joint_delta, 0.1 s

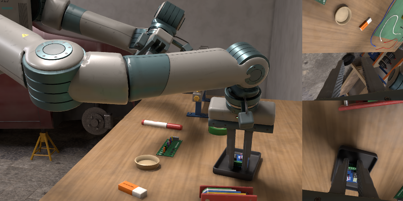R joints 68 31 -61 60 -96 82 -57, 775 -242 866, 7 36 -93, -98 18 0, 19. L joints 69 10 -66 93 -81 73 -80, 509 -189 1011, -32 -66 -68, 51 -72 47, 39. Torso joints 708. Camera 664 -984 1202, -12 96 -25, 99 13 1

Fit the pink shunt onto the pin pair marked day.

R497499499498499497498481
